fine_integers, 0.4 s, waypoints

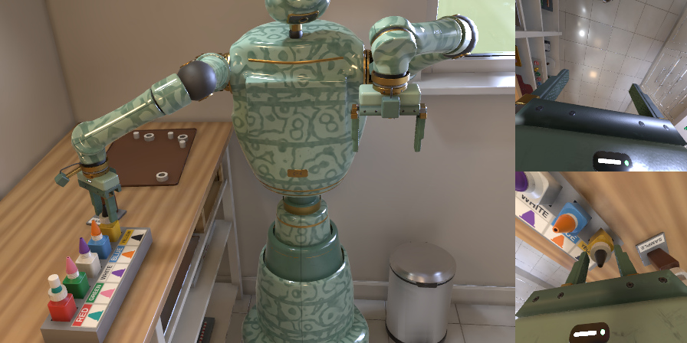R 440 -466 998, 1 0 -100, -53 -85 0, 46. L 534 207 1240, 0 0 -100, 0 100 0, 110. Base. Camera 1537 103 1746, -86 -14 -49, -12 99 -6
44041,-46646,99831,-30163,8720,-141,4600,53423,20731,123963,11,-31376,5,11000,0,0,0

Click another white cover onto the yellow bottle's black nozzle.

42309,-47427,106026,-30311,8191,-165,4600,53389,20734,123980,9,-31379,8,11000,-5,2,2
